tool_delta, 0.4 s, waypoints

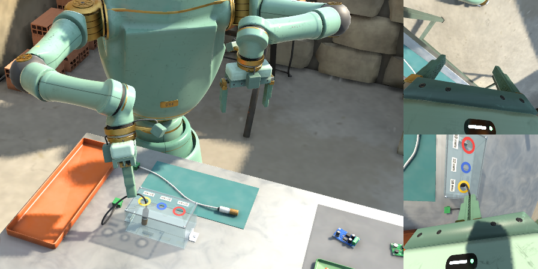R -111 865 905, 18 90 -40, 6 -41 -91, 3. L 159 839 1228, 0 100 0, 96 0 29, 110. Camera 965, 3 61 79, 100 -5 0

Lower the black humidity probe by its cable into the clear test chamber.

R500500500500500500515 L500500500
